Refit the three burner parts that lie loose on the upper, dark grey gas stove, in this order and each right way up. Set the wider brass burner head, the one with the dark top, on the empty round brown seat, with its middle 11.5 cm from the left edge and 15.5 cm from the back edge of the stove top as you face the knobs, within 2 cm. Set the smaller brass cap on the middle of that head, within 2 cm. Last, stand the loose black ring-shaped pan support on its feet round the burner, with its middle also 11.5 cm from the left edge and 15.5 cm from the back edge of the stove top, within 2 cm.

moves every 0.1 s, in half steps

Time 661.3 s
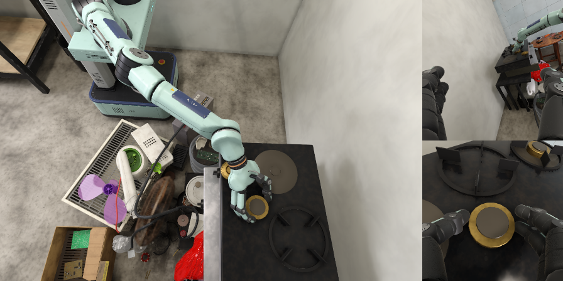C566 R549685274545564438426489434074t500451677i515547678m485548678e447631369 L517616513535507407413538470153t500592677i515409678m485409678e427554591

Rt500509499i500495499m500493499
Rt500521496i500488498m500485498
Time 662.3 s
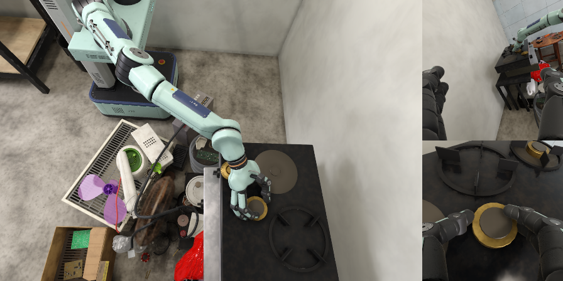C566 R549684274544564438425488434059t500458676i515528676m485552678e447631370 L518616512535507407413538470153t500592677i515409678m485409678e427554591

R518460529500496500500t500506500i500509502m500483499
R532460553500492500500t500507499
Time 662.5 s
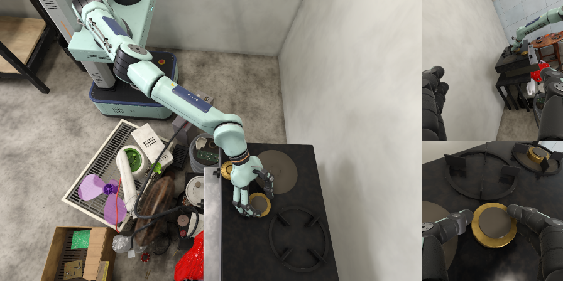C566 R551680278546564439427488433063t500456677i515533677m485551679e446628370 L517616512535507407413538470153t500592677i515409678m485409678e427554591

R543476569500490500500t500511498i500500499m500479498
R548490577500488500500t500515497i500496499m500477497 L500500500
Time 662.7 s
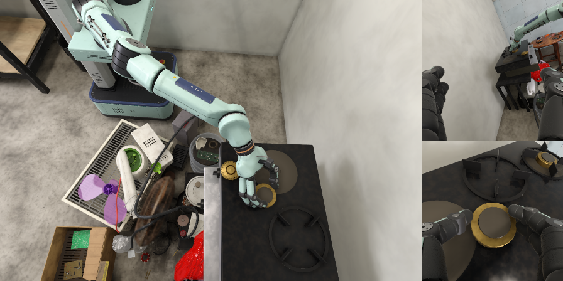C566 R556678286548564440429488430063t500456677i515534677m485550679e446624371 L518616513535507407413538470153t500592677i515409678m485409678e427554591

R551500583500486500500t500517496i500494498m500476496
R551500583502488501500t500518496
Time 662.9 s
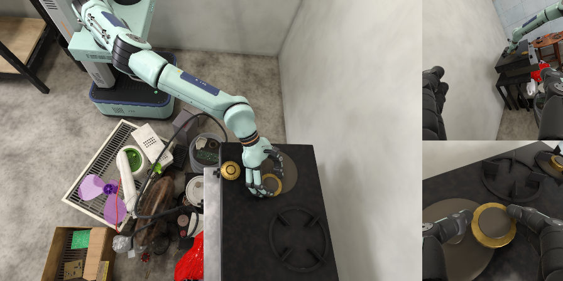C566 R562678295551564443433488427061t500456677i515530676m485550679e447621372 L518616512535507407413538470153t500592677i515409678m485409678e427554591

R546502576502490501500t500516497i500498500m500478497
R542504566500490500500t500515497m500479497
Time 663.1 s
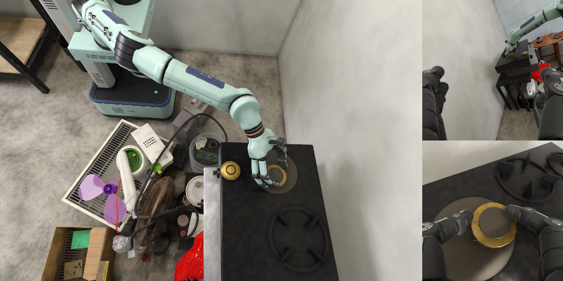C566 R567678302553565445436488424060t500457677i515529676m485550679e449619374 L518616512535507407413538470153t500592677i515409678m485409678e427554591

R530510548t500514498i500502501
R519512532501496498500t500513498m500480498
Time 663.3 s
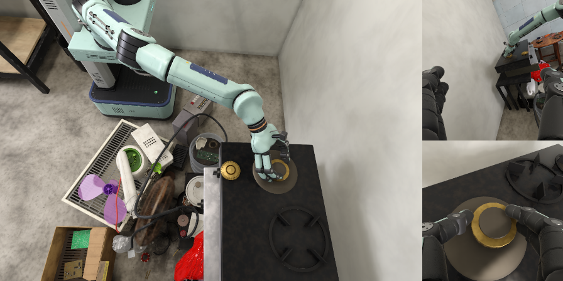C566 R570680307554564446437488423061t500457677i515530676m485551678e451619376 L518616512535507407413538470153t500592677i515409678m485409678e427554591

R508508514t500512498i500502500m500481498
Ri500502500
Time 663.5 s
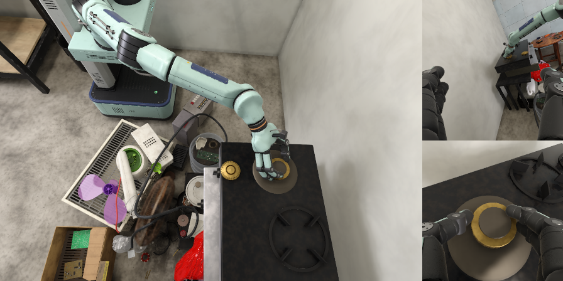C566 R571680308555564446438489423062t500456677i515531676m485551679e451619376 L518616512535507407413538470153t500592677i515409678m485409678e427554591

Rt500512498m500480497 L499500502
R500500500t500513498m500478497
Rt500514498i500499500m500477497
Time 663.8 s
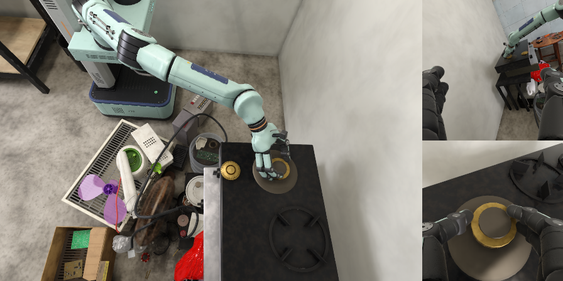C566 R571680308555564446438489423062t500456677i515532676m485551679e451619376 L517616513535507407413538470153t500592677i515409678m485409678e427554591

R497508501t500514497
R497514501
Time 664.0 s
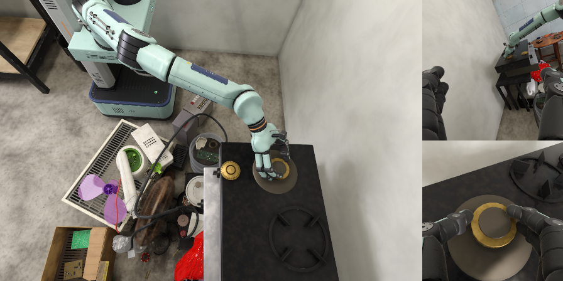C566 R570682308555564446438489423061t500456677i515531676m485550679e451619376 L517616513535507407413538470153t500592677i515409678m485409678e427554591

R497518501
R497516501t500510498m500483498
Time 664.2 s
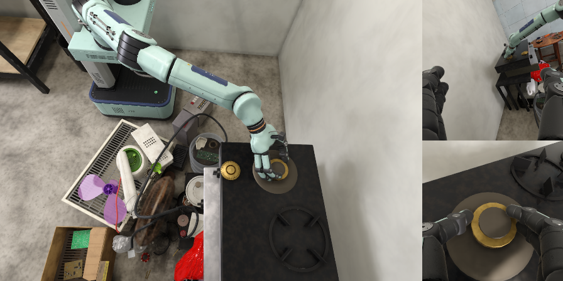C566 R570684308555564446438489423061t500457676i515531676m485550679e451620375 L517616513535507407413538470153t500592677i515409678m485409678e427554591

R497510501t500503500m500494500
Rt500499500i500501500m500501500
